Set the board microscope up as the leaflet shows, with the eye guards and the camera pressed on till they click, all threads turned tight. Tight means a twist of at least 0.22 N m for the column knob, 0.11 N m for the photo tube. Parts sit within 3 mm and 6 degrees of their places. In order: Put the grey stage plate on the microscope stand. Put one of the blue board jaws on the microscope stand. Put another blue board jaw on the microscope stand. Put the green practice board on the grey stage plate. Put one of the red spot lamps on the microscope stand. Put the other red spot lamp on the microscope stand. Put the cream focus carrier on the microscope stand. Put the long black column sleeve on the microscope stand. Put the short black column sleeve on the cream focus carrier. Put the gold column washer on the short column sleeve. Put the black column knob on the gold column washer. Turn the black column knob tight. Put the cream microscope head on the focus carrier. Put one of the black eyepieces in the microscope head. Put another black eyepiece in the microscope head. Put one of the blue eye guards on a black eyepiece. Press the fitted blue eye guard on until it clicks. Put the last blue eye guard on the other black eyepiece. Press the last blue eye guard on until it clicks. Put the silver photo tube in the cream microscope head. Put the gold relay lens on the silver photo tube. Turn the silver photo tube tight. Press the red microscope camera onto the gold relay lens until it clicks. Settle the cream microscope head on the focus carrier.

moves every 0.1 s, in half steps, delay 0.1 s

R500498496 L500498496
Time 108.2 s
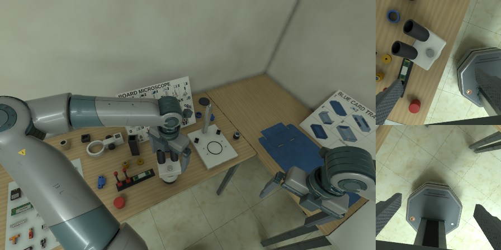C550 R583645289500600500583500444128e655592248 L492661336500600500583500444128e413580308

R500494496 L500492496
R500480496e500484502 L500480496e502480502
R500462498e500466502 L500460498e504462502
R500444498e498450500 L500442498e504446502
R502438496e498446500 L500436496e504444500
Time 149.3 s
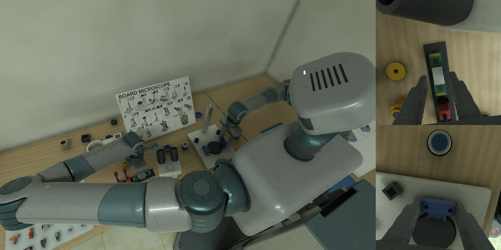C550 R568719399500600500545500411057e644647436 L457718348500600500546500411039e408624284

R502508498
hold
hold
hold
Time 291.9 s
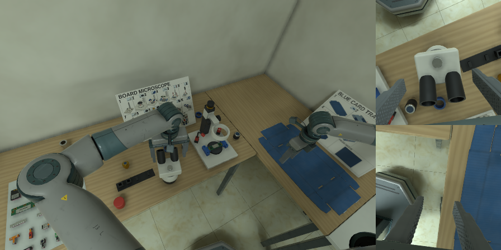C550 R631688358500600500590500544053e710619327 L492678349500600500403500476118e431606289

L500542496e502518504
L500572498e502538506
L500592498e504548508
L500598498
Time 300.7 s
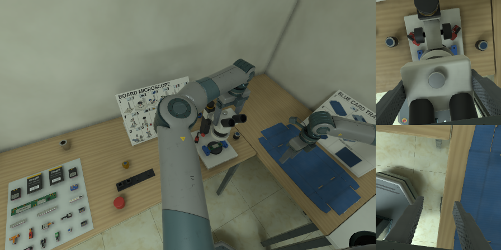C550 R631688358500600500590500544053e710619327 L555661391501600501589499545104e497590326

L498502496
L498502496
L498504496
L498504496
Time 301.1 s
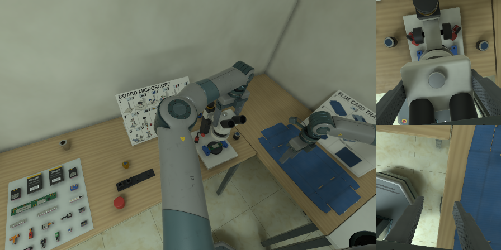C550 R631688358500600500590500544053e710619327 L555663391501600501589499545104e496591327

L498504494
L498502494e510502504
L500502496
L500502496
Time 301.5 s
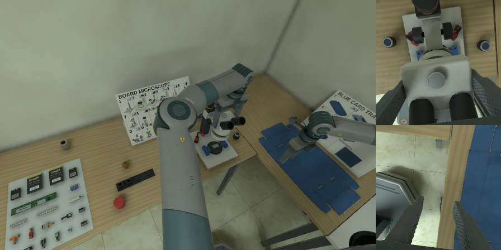C550 R631688358500600500590500544053e710619327 L555665391501600500589499545104e496593327

L500502496
L498502496
L498502496
L498502496
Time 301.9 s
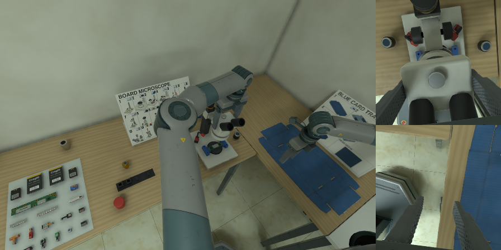C550 R631688358500600500590500544053e710619327 L555667391501600501589499545104e496593327

L498502496
hold
L498496496
hold
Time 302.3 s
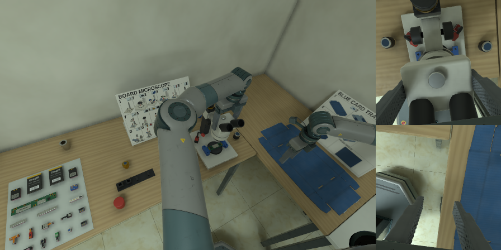C550 R631688358500600500590500544053e710619327 L555669391501600500589499545104e496594327

hold
L498490496
hold
hold
hold
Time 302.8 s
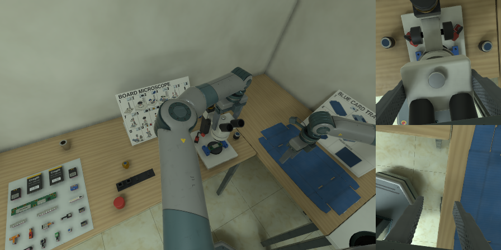C550 R631688358500600500590500544053e710619327 L555669391500600500589499545104e497594327

hold
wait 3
L500498496500500500512
hold
hold
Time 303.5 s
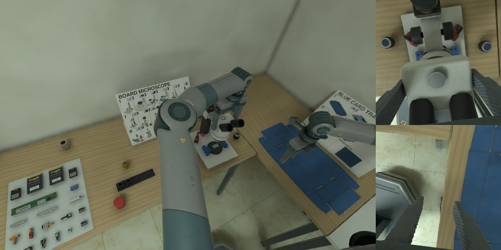C550 R631688358500600500590500544053e710619327 L555668391501600501589499545116e496594327

L498502496
hold
hold
hold
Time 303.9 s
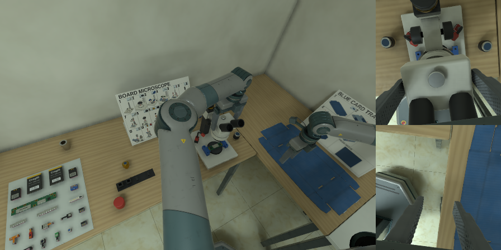C550 R631688358500600500590500544053e710619327 L555669391501600500589499545116e497595327

R498496498 L498494496
R490494508 L498480496
R481492523 L498460496
R461496545 L500436496
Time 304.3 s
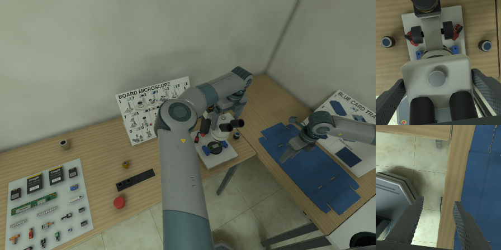C550 R630688359500600500590500544053e709619328 L555667391500600500589499545116e497594327

R446504568 L496422496
R429518588 L484428496
R419528602 L466442497
R413534609 L430458496e458476485
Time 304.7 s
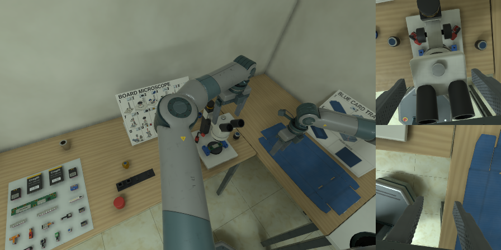C550 R621689371500600499590500544053e701621336 L553656390500600500589499545116e497589326

R411536611 L396468495e433480480
R409538613 L370478496
R409540611e382518562 L364490494500500500460
R413542611504502500500 L374514494500502500460
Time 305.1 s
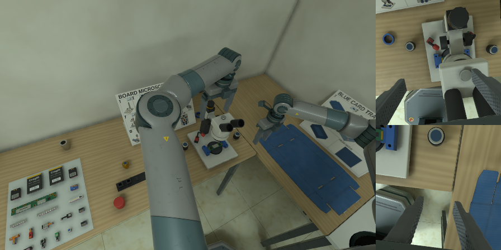C550 R606696390500600499590500544053e683625349 L536651391501600501589499545113e486585323

R419542606 L388544495500502502460
R431542592 L410584495500502502476
R444542574 L426616496e456564495
R461538549 L446640496e468580501
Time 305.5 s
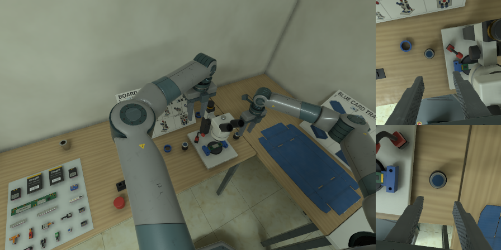C550 R593704408501600499590500544053e663628357 L518660390500600501590499544052e472589319

R479532527 L462650497e482584505
R492520510 L476656497500500500500e494594508
R498510502e490508500 L488654496e506594510
L494642496e512586510
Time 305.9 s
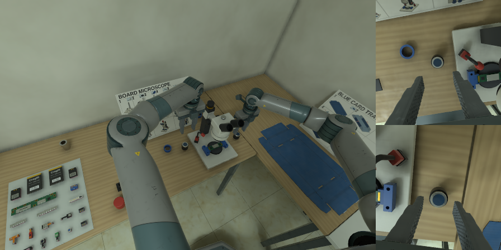C550 R589709413500600500590500544053e655631359 L511689390500600500590500544052e467606319

L498622498
L498590498
L500562498
L500532496
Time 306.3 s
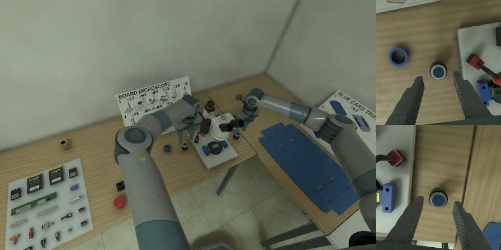C550 R589709413500600500590500544053e655631359 L511706390500600500590500544052e468615319

L500514496
hold
L498498498500502500500
hold
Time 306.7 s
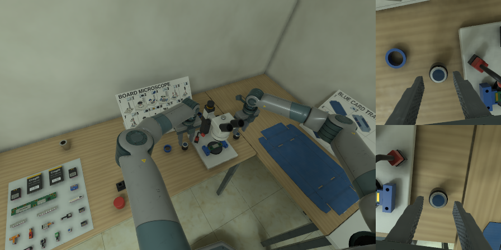C550 R589709413500600500590499544053e655631359 L511709390500600500590500544052e468618319

hold
hold
R498514498 L502514498
R498530498 L502532498
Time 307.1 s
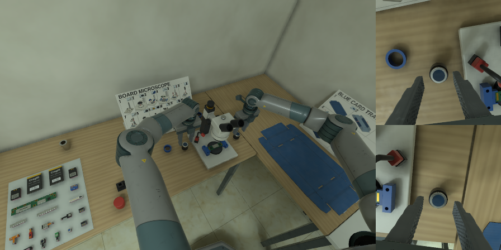C550 R589709413500600500590500544053e655631359 L511709390500600500590500543052e469618319

R498550498 L502552498
R498558500500500502500 L500560498
R500550498 L498552498
R500538496 L500538498
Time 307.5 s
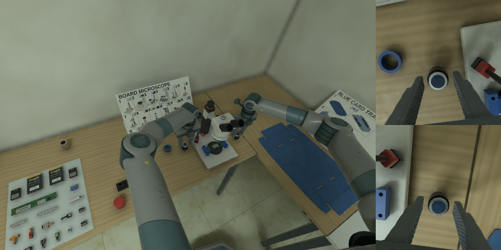C550 R589718413500600500590500544053e653634358 L511718391500600500590500543052e470623320

hold
L500506496
R498500498
hold
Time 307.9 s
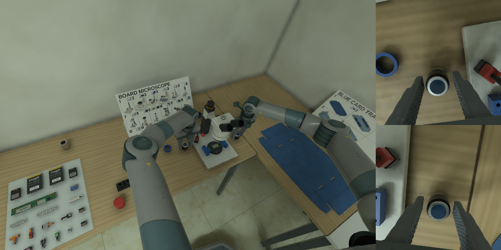C550 R589722413500600500590500544053e653637358 L511722391500600500590500543052e471626320

R498498498500500500460 L498498498500498500460
R500498498500500500460 L498498498500498500460
R500496496500500500460 L500498498500500500463
R500496496500500500490
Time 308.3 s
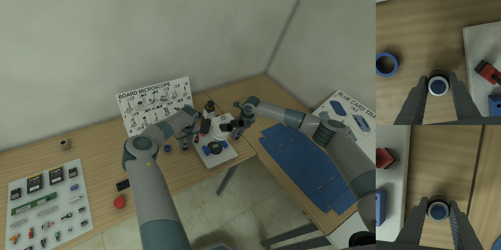C550 R589722413500600500590500544037e653637358 L511722391500600500590500544037e471626320

R500496498500500500490
R500496498500500500490
hold
hold
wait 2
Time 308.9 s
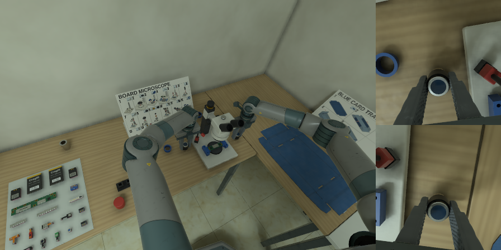C550 R589722413499600500590501544037e653637358 L511722391500600500590500543037e471626320

hold
hold
L500500498
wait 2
L500480498e506488506
L500458498502500500500e496474502
L500420498506500502500e486450502
L500390498508500504500e476434493
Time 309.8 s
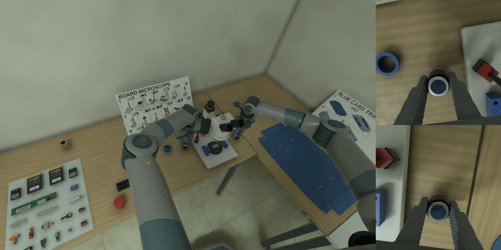C550 R589722413500600500590501544037e653637358 L511718391500600500590500543037e471624320

L500364496514498508500e470412491
L500354494520498509500e468404485
L502364486522498511500e469404481
L505384478520500509500
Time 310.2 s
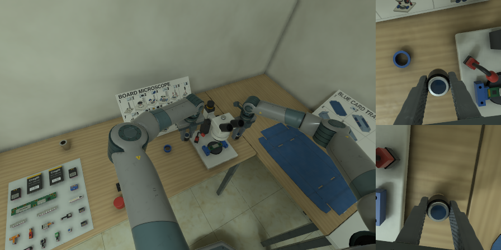C550 R589722413500600500590501543037e653637358 L511696391495599510590500544037e465610318

L513410464516500508500
L522428449514500508500
L536432429518500509500
L549424412522500511500e493432482
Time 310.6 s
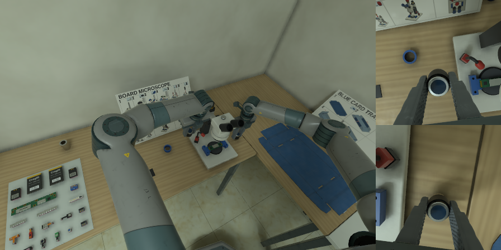C550 R589722413500600500590501544037e653637358 L514681385490597521590500544037e460597314

L565412406524500511500e512422488
L577406410524498513500e536418499
R500498498 L590402421524498513500e560418508
L598400433524498513500e583418516
